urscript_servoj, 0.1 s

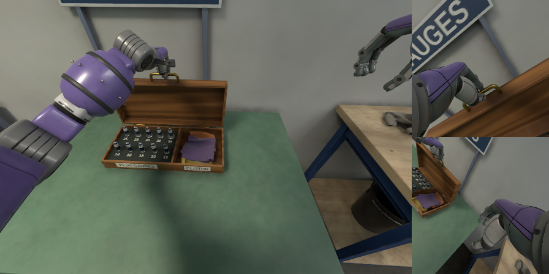R joints -7 112 32 105 -71 59 -171, 450 -326 410, 0 1 -100, 95 32 1, 46, tips 15 16 124, 21 78 125, 4 78 125, -12 77 122. L joints 74 30 -46 80 24 -61 38, 692 179 289, 40 0 -92, -92 0 -40, 0, tips 15 -38 124, 21 -53 124, 4 -52 125, -13 -55 121. Torso joints 522. Base. Head 3 46. Camera 106 4 569, 70 3 -72, 5 -100 0
servoj([-0.1217, 1.9599, 0.5660, 1.8315, -1.2454, 1.0261, -2.9877]) # right
rq_move(131) # right
set_thumb([0.015, 0.016, 0.124]) # right
set_index([0.021, 0.078, 0.125]) # right
set_middle([0.004, 0.078, 0.125]) # right
set_ring([-0.012, 0.077, 0.122]) # right
servoj([1.2938, 0.5186, -0.8105, 1.3962, 0.4257, -1.0701, 0.6581]) # left
rq_move(255) # left
set_thumb([0.015, -0.038, 0.124]) # left
set_index([0.021, -0.053, 0.124]) # left
set_middle([0.004, -0.052, 0.125]) # left
set_ring([-0.013, -0.055, 0.121]) # left
set_torso([0.522])
set_base([0.000, 0.000, 0.0000])
set_head([0.0496, 0.7982])

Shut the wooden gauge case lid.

servoj([-0.1207, 1.9563, 0.5630, 1.8361, -1.2492, 1.0265, -2.9857]) # right
rq_move(130) # right
set_thumb([0.015, 0.015, 0.124]) # right
set_middle([0.004, 0.077, 0.125]) # right
set_ring([-0.013, 0.078, 0.123]) # right
servoj([1.2553, 0.5591, -0.7977, 1.5042, 0.4007, -1.1023, 0.6967]) # left
set_thumb([0.017, -0.058, 0.115]) # left
set_index([0.020, -0.045, 0.121]) # left
set_middle([0.004, -0.048, 0.123]) # left
set_ring([-0.012, -0.053, 0.120]) # left
set_base([0.000, 0.000, 0.0001])
set_head([0.0511, 0.7989])
